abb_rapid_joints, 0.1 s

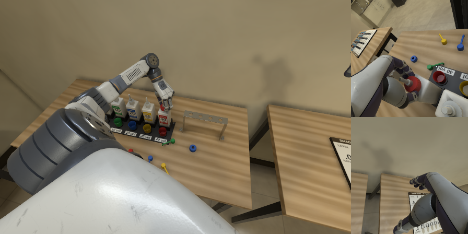R joints 104 18 -75 82 -113 94 -120, 624 -26 574, 0 0 -100, 100 0 0, 96, tips 15 -12 123, 21 106 124, 4 106 125, -13 107 122, -28 104 102. L joints 20 55 -11 70 93 -99 -102, 444 462 182, 0 -3 -100, 9 100 -3, 30, tips 15 -24 124, 24 -70 125, 6 -69 125, -10 -42 56, -22 -41 51. Torso joints 850. Base. Head 44 52. Camera 103 52 774, 44 42 -79, 69 -72 0
T_ROB_R: MoveAbsJ [103.7,17.7,-75.1,81.9,-113.0,93.7,-119.5], vmax, fine, tool0;
T_ROB_R: g_MoveTo 96.0;
T_ROB_R: Set_thumb [15.0,-12.0,123.1];
T_ROB_R: Set_index [21.1,105.6,124.2];
T_ROB_R: Set_middle [4.0,106.3,125.3];
T_ROB_R: Set_ring [-12.5,106.7,121.6];
T_ROB_R: Set_little [-28.1,104.4,102.2];
T_ROB_L: MoveAbsJ [19.9,54.6,-11.2,70.3,92.5,-98.9,-102.3], vmax, fine, tool0;
T_ROB_L: g_MoveTo 30.2;
T_ROB_L: Set_thumb [15.1,-24.2,123.8];
T_ROB_L: Set_index [24.2,-69.7,125.4];
T_ROB_L: Set_middle [6.3,-69.0,124.9];
T_ROB_L: Set_ring [-10.0,-42.2,56.0];
T_ROB_L: Set_little [-21.8,-41.4,50.8];
Set_torso [849.7];
Set_base [0.0,0.0,0.0];
Set_head [43.9,52.2];

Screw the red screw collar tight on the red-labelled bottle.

T_ROB_R: MoveAbsJ [103.8,17.7,-75.1,82.0,-113.0,93.8,-119.4], vmax, fine, tool0;
T_ROB_L: MoveAbsJ [19.4,54.7,-10.8,70.7,92.7,-98.5,-101.9], vmax, fine, tool0;
T_ROB_L: g_MoveTo 15.2;
T_ROB_L: Set_thumb [15.1,-33.2,121.8];
T_ROB_L: Set_index [23.7,-65.2,123.9];
T_ROB_L: Set_middle [6.3,-64.5,123.4];
T_ROB_L: Set_ring [-10.2,-42.4,55.8];
T_ROB_L: Set_little [-21.4,-41.5,50.8];
Set_base [0.0,-0.1,0.0];
